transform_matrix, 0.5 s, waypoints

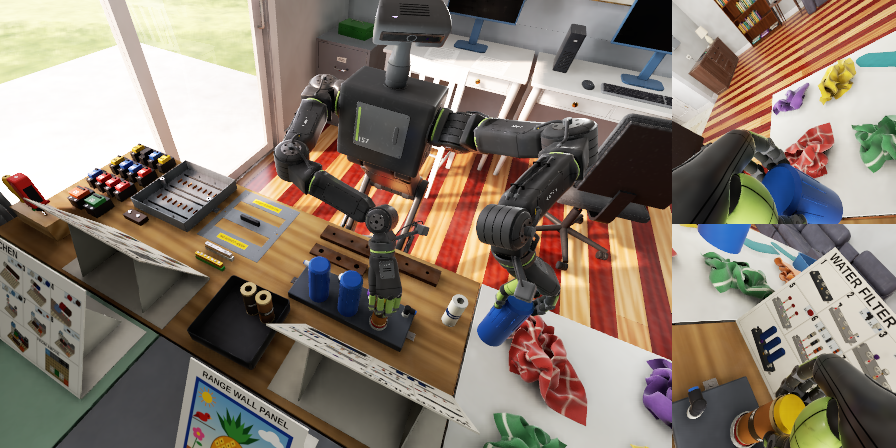R 489 212 143, -1 0 -100, 82 58 -1, 35, tips 15 20 124, 21 70 126, 4 71 125, -12 66 122, -28 68 109. L 489 458 325, 0 -1 -100, 36 -93 1, 51, tips 15 -14 124, 21 -79 125, 4 -80 125, -13 -74 122, -28 -76 109. Base. Camera 964 272 891, -63 -28 -72, -46 89 5
right matrix: -0.576 0.817 -0.005 0.489 0.817 0.576 -0.002 0.212 0.002 -0.005 -1.000 0.143; gripper: 0.035; thumb: 0.015 0.020 0.124; index: 0.021 0.070 0.126; middle: 0.004 0.071 0.125; ring: -0.012 0.066 0.122; little: -0.028 0.068 0.109
left matrix: 0.934 0.358 -0.004 0.489 0.358 -0.934 -0.011 0.458 -0.008 0.008 -1.000 0.325; gripper: 0.051; thumb: 0.015 -0.014 0.124; index: 0.021 -0.079 0.125; middle: 0.004 -0.080 0.125; ring: -0.013 -0.074 0.122; little: -0.028 -0.076 0.109
base: 0.000 0.000 0.000

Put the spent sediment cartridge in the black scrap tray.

right matrix: -0.576 0.817 -0.004 0.490 0.817 0.576 -0.001 0.212 0.002 -0.004 -1.000 0.228; gripper: 0.018; thumb: 0.017 0.052 0.115; index: 0.020 0.050 0.120; middle: 0.005 0.059 0.121; ring: -0.012 0.064 0.122; little: -0.028 0.066 0.109
left matrix: 0.934 0.358 -0.004 0.488 0.358 -0.934 -0.011 0.458 -0.008 0.008 -1.000 0.326; gripper: 0.036; thumb: 0.018 -0.053 0.113; index: 0.020 -0.057 0.120; middle: 0.005 -0.068 0.122; ring: -0.013 -0.070 0.121
